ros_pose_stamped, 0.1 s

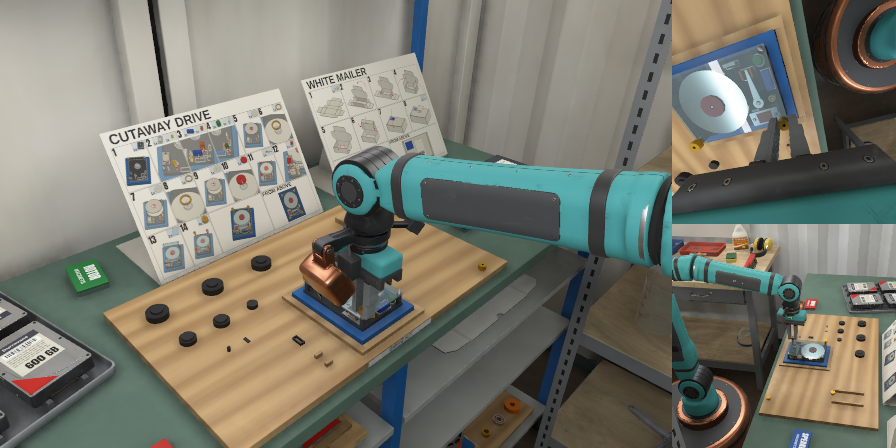R 540 -51 78, 0 0 -100, -97 24 0, 14. Base. Camera 170 556 647, 50 -71 -51, -81 -58 1
pose: {position: {x: 0.5402, y: -0.0509, z: 0.0775}, orientation: {x: -0.616, y: 0.787, z: 0.000, w: 0.001}}
gripper: {position: 0.0141}
base: {forward: 0.0000, left: 0.0000, turn_left: 0.000}

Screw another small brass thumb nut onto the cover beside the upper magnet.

pose: {position: {x: 0.5401, y: -0.0509, z: 0.0765}, orientation: {x: -0.363, y: 0.932, z: 0.000, w: 0.000}}
gripper: {position: 0.0091}
